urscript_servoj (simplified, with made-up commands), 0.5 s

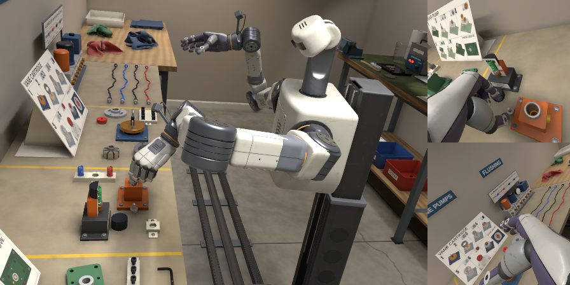R joints 16 64 42 141 -119 91 -73, 426 -376 368, 80 50 -35, 54 -84 5, 96, tips 15 -12 123, 21 106 124, 4 106 125, -13 107 122, -28 104 102. L joints 110 36 -109 123 64 -97 140, 513 152 106, 19 -11 -97, -64 -77 -4, 14, tips 15 -26 124, 15 -67 126, 6 -44 74, -10 -40 66, -22 -39 60. Torso joints 633. Base. Camera 362 1142 724, -4 -90 -44, -99 -1 11
right: servoj([0.2803, 1.1158, 0.7404, 2.4576, -2.0701, 1.5924, -1.2708])
right: rq_move(0)
right: set_thumb([0.015, -0.012, 0.123])
right: set_index([0.021, 0.106, 0.124])
right: set_middle([0.004, 0.106, 0.125])
right: set_ring([-0.013, 0.107, 0.122])
right: set_little([-0.028, 0.104, 0.102])
left: servoj([1.9170, 0.6212, -1.9017, 2.1439, 1.1246, -1.6846, 2.4492])
left: rq_move(217)
left: set_thumb([0.015, -0.026, 0.124])
left: set_index([0.015, -0.067, 0.126])
left: set_middle([0.006, -0.044, 0.074])
left: set_ring([-0.010, -0.040, 0.066])
left: set_little([-0.022, -0.039, 0.060])
set_torso([0.633])
set_base([0.000, 0.000, 0.0000])

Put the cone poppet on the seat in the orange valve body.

right: servoj([0.2806, 1.1171, 0.7392, 2.4554, -2.0707, 1.5923, -1.2712])
left: servoj([1.8411, 0.7868, -1.9766, 2.3241, 0.8680, -1.6296, 2.6336])
left: rq_move(222)
left: set_thumb([0.015, -0.027, 0.124])
left: set_middle([0.006, -0.043, 0.074])
left: set_little([-0.021, -0.039, 0.059])
set_base([0.000, 0.000, -0.0001])
